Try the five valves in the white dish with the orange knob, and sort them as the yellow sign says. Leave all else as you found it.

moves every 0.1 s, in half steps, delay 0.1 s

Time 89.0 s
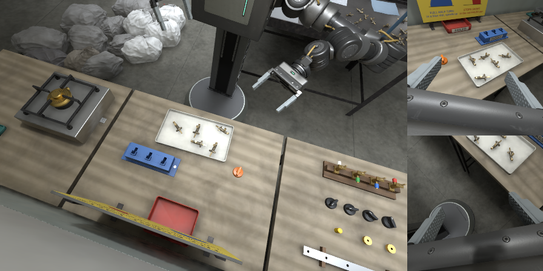C564 R482621418533583455424496436110e403562476 L559637347426542447443505582110e671622390

hold
R500496500 L500496500
R500486500e500486500 L500486500e500486500
R500470500e500470500 L500470500e500470500
R501456502e500458500 L500456500e500458500
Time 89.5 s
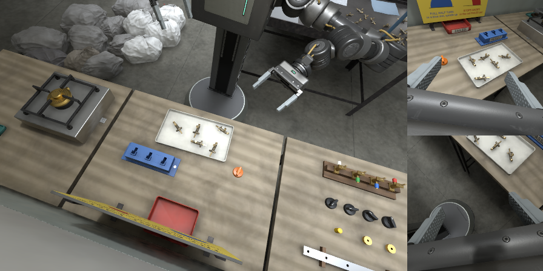C564 R482618418533583455423496436110e403559476 L559634347426542447443505582110e671619390

R501448502e501454504 L501448502e497454497
R500452500e501456504 L499450503e497458497
R500456500e501458502 L498456501e499460498
R500460500e500460500 L500460500e500460500
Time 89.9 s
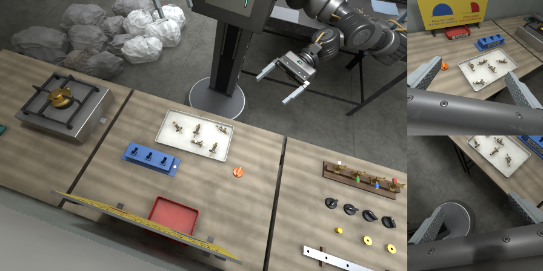C564 R482608418533583455423496436110e403550477 L559624347426542447443505582110e670610390

R500460500e499460498 L500462500e501460502
R500458500e500458500 L500458500e500458500
R500458500e500458500 L500458500e500458500
R498458501e500458500 L500456500e500458500
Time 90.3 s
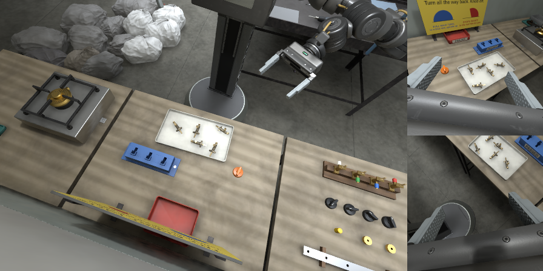C564 R482599418533583455423496436110e403542477 L559615347426542447443505582110e670602390

R498458501e499458498 L500458500e500458500
R500456500e500456500 L500456500e500454500
R500462500e499458498 L500462500e501458502
R500474500e498464494 L501472502e504464505
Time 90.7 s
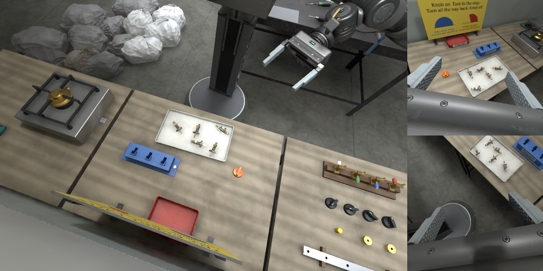C564 R482591418533583455423496436110e403533477 L559607347426542447443505582110e670593390

R500488500 Le504480505
hold
hold
hold
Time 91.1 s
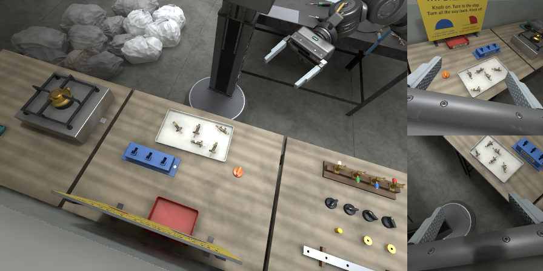C564 R482589418533583455424496436110e403531476 L560605347426542447443505582110e671590390

hold
hold
B503500504
B512500516
B525501533
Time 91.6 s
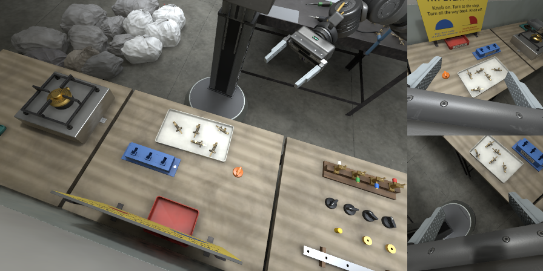C564 R482589417534583455424496435110e402531472 L560605347427542446443505582110e672590391

R501502491 L501504491 B536502548
B546502559
B551503564
B553503569
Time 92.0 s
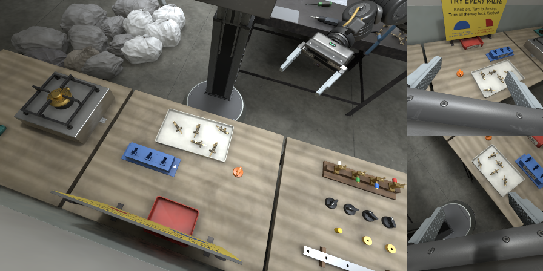C564 R488589392540583461434496425110e402530432 L576605335436542436431505573110e681590396

L503498504 B550503567
R503498504 B545503559
B536502547
B525501532
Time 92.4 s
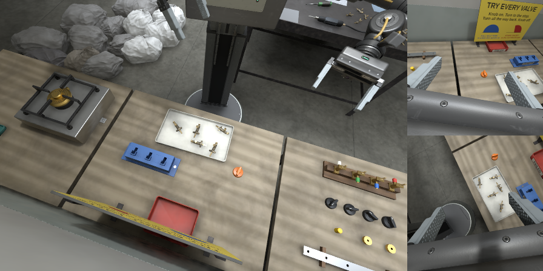C564 R502590363547583470450496413110e408530388 L599606324449542425419505558110e689590404

L496496504 B512501514
R494496510
L494494508
hold
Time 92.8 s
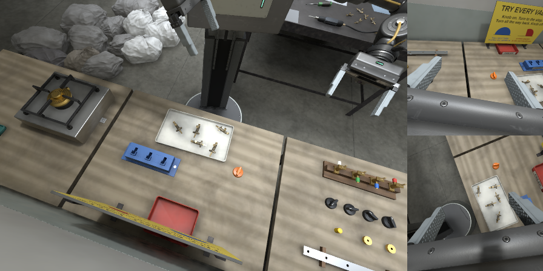C564 R505589358548583471453496412110e409530382 L603605322452542423417505555110e690590404

hold
hold
R492526480504506498460 L480530486512494490460 B500500500
R480550466506512496460 L456554480524488478460
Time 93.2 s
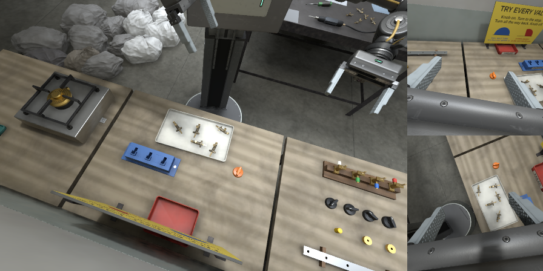C564 R505590358548583471453496412110e409532382 L603606322453543423416505554110e688592399

R472562454506516494460 L444560472526486472460
R472558456504514494460 L450554470524486474460e413454355
R480548466502512496460 L460546476520486480460e429416396
R488538474502512498473 L472538484516484484463e438400418
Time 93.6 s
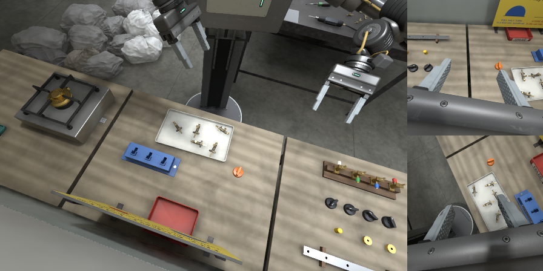C564 R500602349548583470445502417060e406542378 L592618316468563429413510548066e671587369

R490536478502512498500 L474538490516486484500e426406424
R484546468500512496500 L464548484520482482500e408408422
R472570448500516494500 L444572472528474480500e357412405
R462590432498522494500 L426588462534464480500e321418405
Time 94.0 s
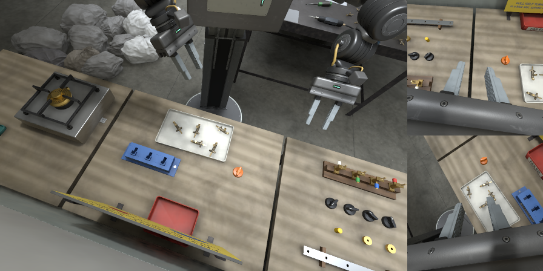C564 R498611343547582466438504422040e403552375 L586628313484574435409514539036e651568352

R458596426496524494500 L418592460536458484500e310436423
R462596428492524494500 L420592464536456492500e320458447
R464592430488526494500 L420590470538456502500e340484465
R466594430484526494500 L418590468538456510500e362526473
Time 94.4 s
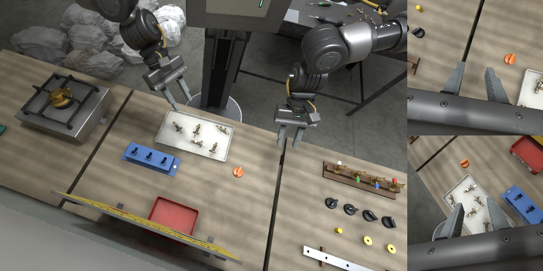C564 R489631328544579456426505433040e400569374 L569647305508589455402516515036e614559340

R464594428482524494500 L414588470540456516500
R464584434482522496500 L416582472542458518500
R478550460 L422574476542462520500
R494514486 L432562478538468520500e404568501
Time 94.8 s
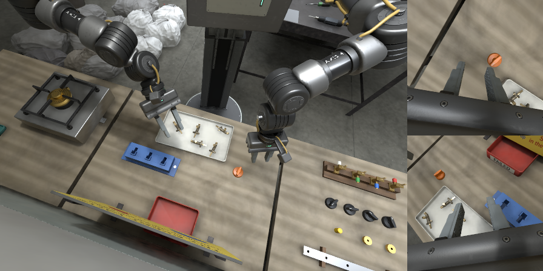C564 R482649314538572442416500446040e398585376 L552664298508599485401506487036e592573337

L456538488524478516500
hold
L500500498
hold
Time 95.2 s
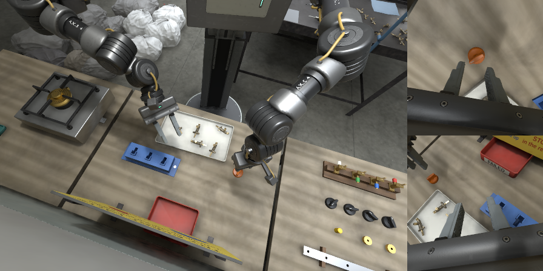C564 R482649314538571441416500446040e398585376 L544670296500600500403500475036e583578338

R500500500
Re500494500
hold
hold
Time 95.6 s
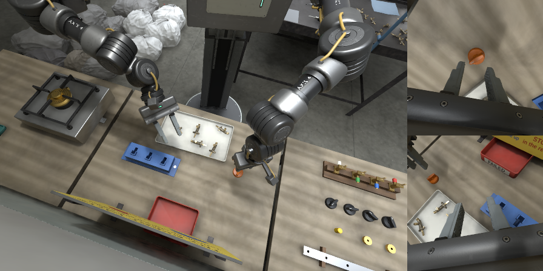C564 R482649314538571441416500446040e398584376 L544670296500600500403500475036e584578338

L500508502500458500494
L498512502500414500500
L498518502500394500500
L498516500500394500500e498524504
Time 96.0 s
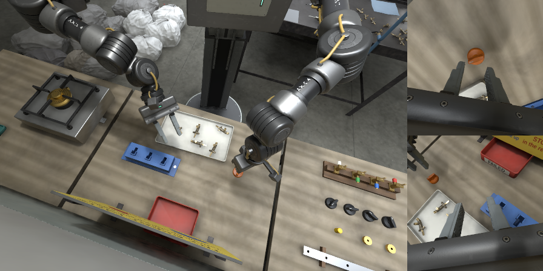C564 R482649314538571441416500446040e398584376 L544672296500600500420500440030e583583338

L500516502500394500500e498512502
L498514502500394500500e496512502
L498516502500394500500e496514502
L498516502500394500500e496512502
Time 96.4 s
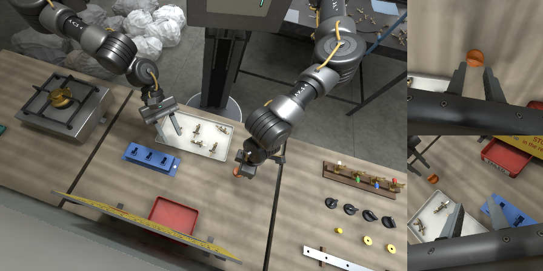C564 R482649314538571441416500446040e398585376 L544676296500600500484500401030e583586338

L498516500500394500500e494514502
L498516500500394500500e492514502
L498518502500398500500e494514502
L500520502500406500500e496514502
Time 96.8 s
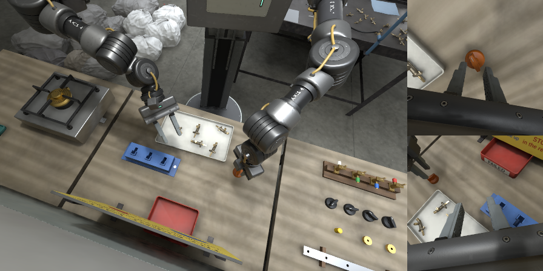C564 R482649314538571441416500446040e398584376 L543679296500600500556500417030e581589339

L500528502500430500500
L500536500500454500500
L500530500500478500500
L500516500500494500470
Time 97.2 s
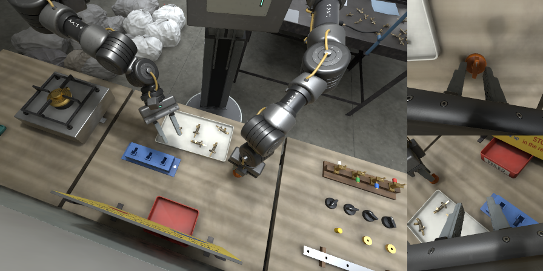C564 R482649314538571441416500446040e398584376 L543685296500600501586500450030e579594340

hold
hold
hold
hold
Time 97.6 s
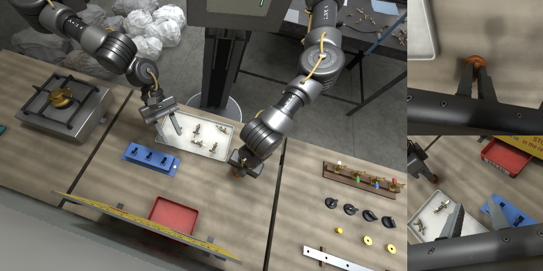C564 R482649314538571441416500446040e398584376 L543686297500600501587500450010e579594340

hold
R536534518510478516486 L498472502500514502500
R568568538520454532500 L498444504498532506500
R584584548526440538500 L496432504496558510500
R580582546526440534500e596500421 L498440506496580514500
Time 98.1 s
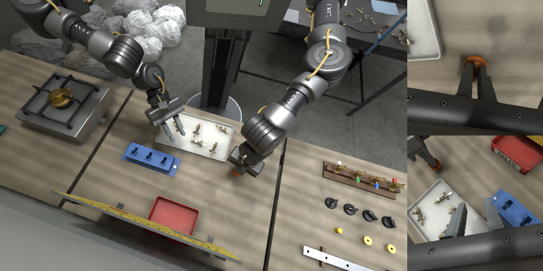C564 R490658319538581455429495430026e409585365 L542679297498600499578501437010e586587338

R568580544528438530500e600502429 L492442510494594514500
R552574538526442524500e594508443 L488444512490600514500e546438494
R530546524518462514500 L486446512488600514500
L488446514486600514500
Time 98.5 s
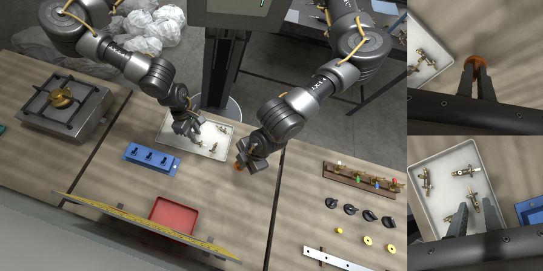C564 R504674327533593487465499406026e427586353 L541667299487599499521502402010e595575336

R500500502 L486446516482600516500
L486446518478600516500
L486448518476598514500
L486448518474598514500e530446510
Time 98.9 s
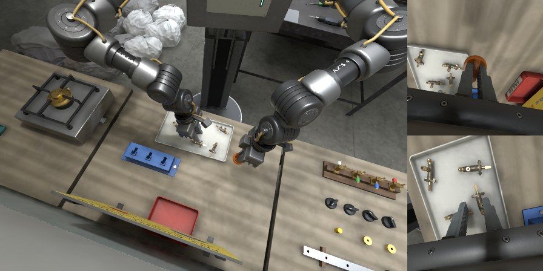C564 R504675327532594489467500405026e428586353 L538656302476597499452487413010e604565337

L486448518470598514500
L486446518468598514500
L486446518464596514500
R500500500 L486448518462594514500
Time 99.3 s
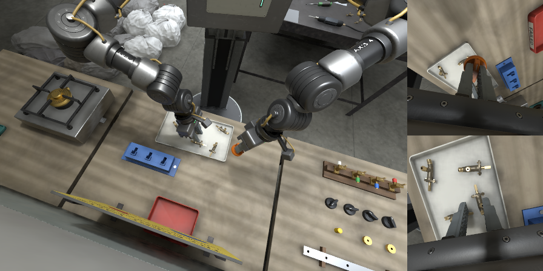C564 R504675327532594489467500405026e427586353 L535645306465594498411466469010e609555340

L488448518460592514500e526456516
L486446518458592514500e524454518
L486446518454590514500e524458518
L486448518452590514500e524462518
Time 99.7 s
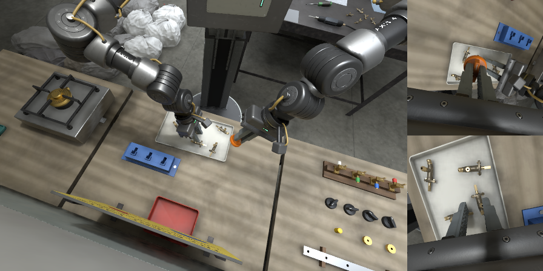C564 R504675327532594489467500405026e427586353 L532634310455589498418459540010e614546343

L488448518448588514500e520464518
L486446518446588514500e520464520
L486446518444586514500e518466520
L486446518442586514500e522472518
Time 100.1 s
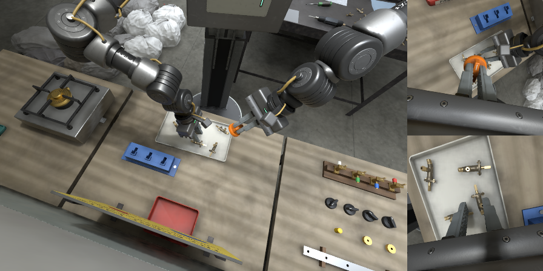C564 R504675327532594489467500405026e427586353 L529623313444583497465480591010e618538348

L486446518440582512500e528486514
L488450518440576512500e526488514
L492468512462548508500
L498488504486520504500
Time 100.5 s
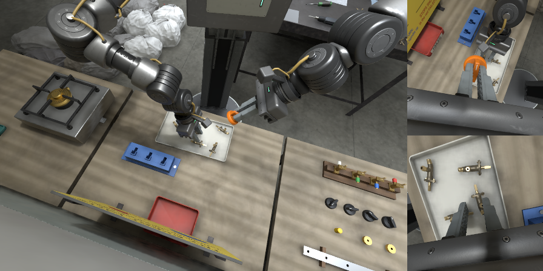C564 R504675327532594489467500405026e427586353 L527613317436577497519520596010e623535351

L498498500
L500500500500500500500
L500500500
R500512498500496500500
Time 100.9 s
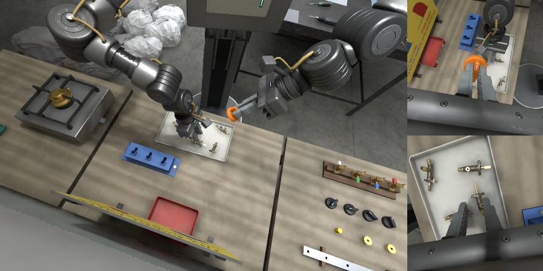C564 R504675327532594489467500405026e427586353 L526612317435576498523522595010e623535351

R496534494500492500500
R496550492500492500500
R498554494500494500500
R498542498
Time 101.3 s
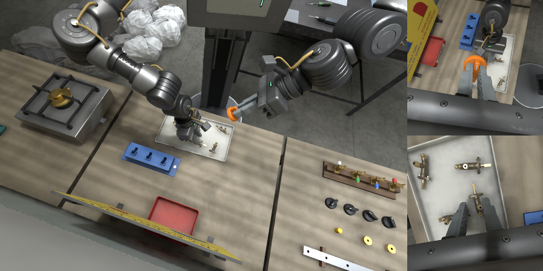C564 R504682326533594491472500404026e429592353 L527612317435576498522522595010e623535351

R500524500
R500510502
hold
hold
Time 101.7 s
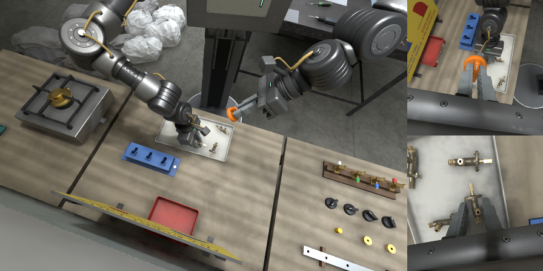C564 R503687326533594491472500404026e429594353 L527612317435576498522522595010e623535350

R500498500500500500474
hold
hold
R500500500
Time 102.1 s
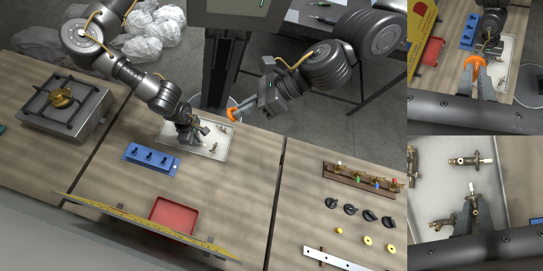C564 R503687326533594491472500404010e429594353 L527612317435576498522522595010e623535350

hold
hold
R500462498494498488500 L468532502500500502500
R502424494488494472500 L436566502500500504500
R498402488480490454500 L418584502500502506500
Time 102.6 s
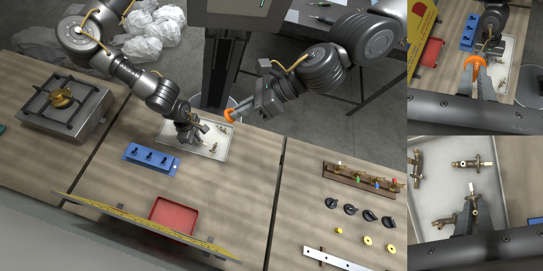C564 R504680325541590487474498403010e423592356 L521619317434575498522522595010e618540347

R490406486474488442500 L424578498500502506500
R478408478468488434500e387526599 L444570498500502506500
R466410470464488430500e403534601 L466564496500500506500
R456414466462490430500e425542594 L480560492500500508500
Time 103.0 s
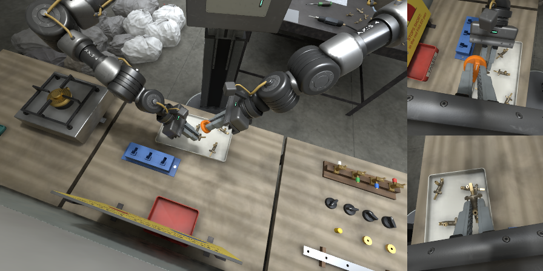C564 R500661321576561477480488403010e401595374 L508634317431573499523523595010e608553340

R452422466464494436500e450544576 L488556490
R466452478476496460500e476530542 L492534494500502504500
R484480490488498482500e492514516 L498512498
hold
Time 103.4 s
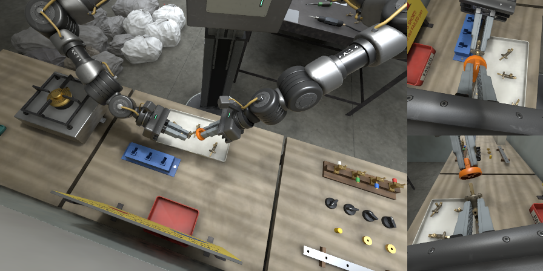C564 R493650316591531472478478405010e395601384 L506642315429571500523523595010e606560338

hold
hold
hold
hold
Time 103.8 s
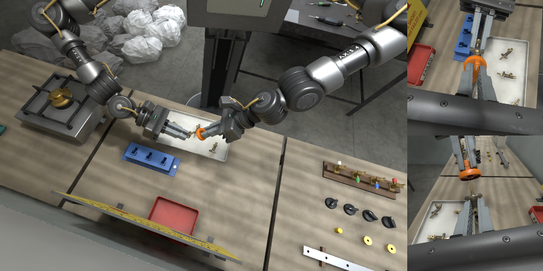C564 R493650316591530472478478405010e395601384 L507641315429571500523523595010e606560338

L498498500
hold
hold
L500500500
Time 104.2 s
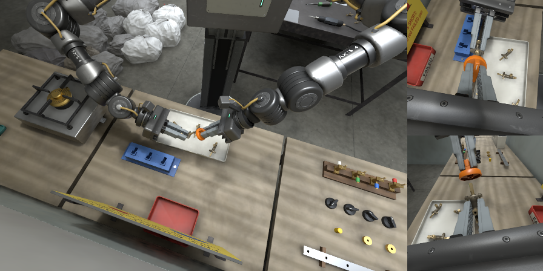C564 R493650316591530472478478405010e395601384 L506641315429571500523523595010e606560338

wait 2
L498500502500500504500
L492500504502502512500
L488500504506502518500
L486500504506502520500
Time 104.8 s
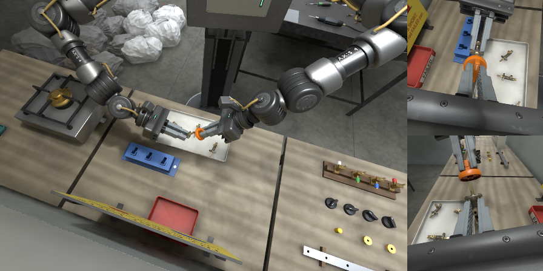C564 R493650316591530472478478405010e395601384 L505641316426567501522524595010e608564338

L486500504506502520500
L486500504506504520500
R500500502 L490500504504502514500
L494504502
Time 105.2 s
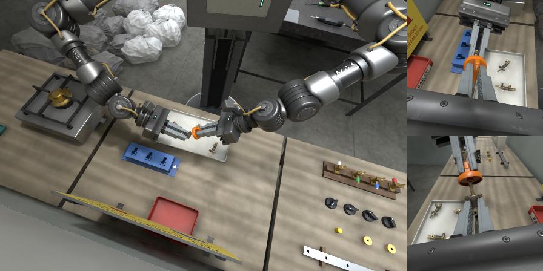C564 R493650316591530472478478405010e395601384 L502641316417556505521522595010e611572337

L494502500
L494500498
L494498502
L494498506
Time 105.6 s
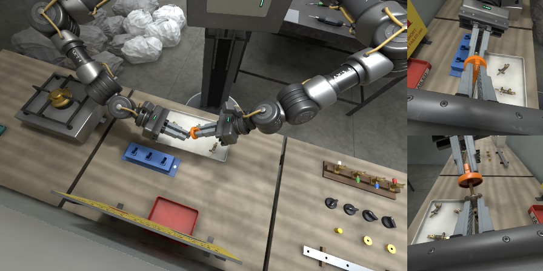C564 R493650316591530471477478405010e394601384 L501642316417555506521522595010e610572337

L494498508
L494498504498500496500
L492496502498498488500
L490496502496496480500e460452502
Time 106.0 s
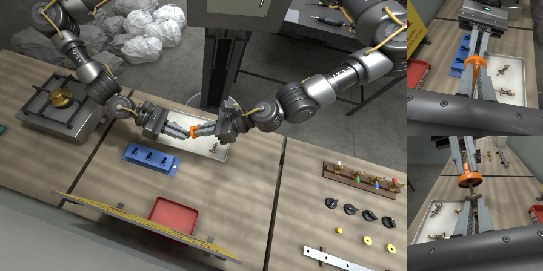C564 R493650316591530471478478405010e394601384 L501641317418557504521523595010e609570337

L490498504494494474500
L492502502494494470500
L494504502494494472500
L496508500496496482500
